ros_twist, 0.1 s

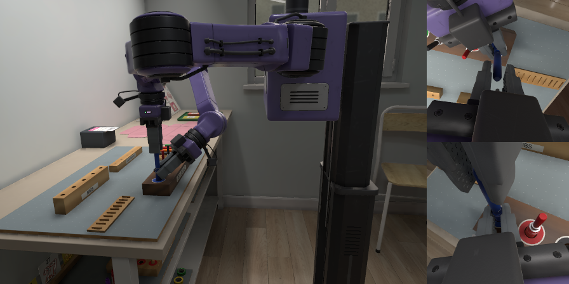R 423 108 869, 67 47 -57, 58 -82 0, 14. L 430 114 944, 0 0 -100, -6 100 0, 22. Base. Camera 158 915 1183, 13 -96 -26, -99 -13 -3

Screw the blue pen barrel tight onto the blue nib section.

right_twist: {linear: {x: 0.000, y: 0.000, z: 0.000}, angular: {x: 0.00, y: 0.00, z: 0.00}}
right_gripper: {position: 0.000}
left_twist: {linear: {x: 0.000, y: 0.000, z: 0.000}, angular: {x: 0.00, y: 0.00, z: 2.03}}
left_gripper: {position: 0.022}
cmd_vel: {linear: {x: 0.000, y: 0.000}, angular: {z: 0.00}}
